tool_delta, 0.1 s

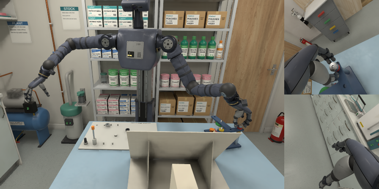R -676 430 1024, 0 100 0, -70 0 -71, 96, tips 15 -12 123, 21 106 124, 4 106 125, -13 107 122, -28 104 102. L 529 475 781, 0 100 0, -99 0 -15, 33, tips 15 -23 125, 24 -71 126, 6 -71 125, -10 -41 66, -22 -39 60. Base. Camera 615, 0 37 93, 100 -1 0

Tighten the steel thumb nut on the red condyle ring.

R500500500t500500500 L500500501500500500500t500500500m500501500r500500499l500500500 B500500500
